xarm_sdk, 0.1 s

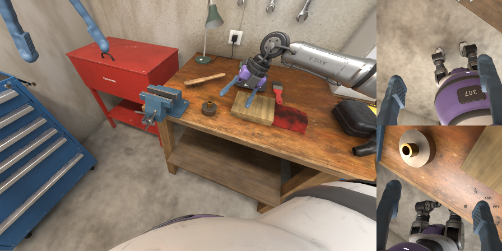R 478 -367 119, 12 32 -94, -53 -78 -33, 100. L 440 73 376, 0 0 -100, 0 -100 0, 100. Camera 114 -28 472, 62 -24 -74, -36 -93 0
right.set_servo_cartesian([477.7, -367.2, 118.6, -160.7, 4.1, -32.4])
right.set_gripper_position(850)
left.set_servo_cartesian([439.5, 72.7, 375.9, 180.0, 0.0, 0.0])
left.set_gripper_position(850)

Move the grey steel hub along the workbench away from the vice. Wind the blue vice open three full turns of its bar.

right.set_servo_cartesian([496.3, -340.3, 104.9, -164.3, 1.4, -29.6])
left.set_servo_cartesian([439.3, 72.7, 375.8, 179.9, 0.0, 0.0])
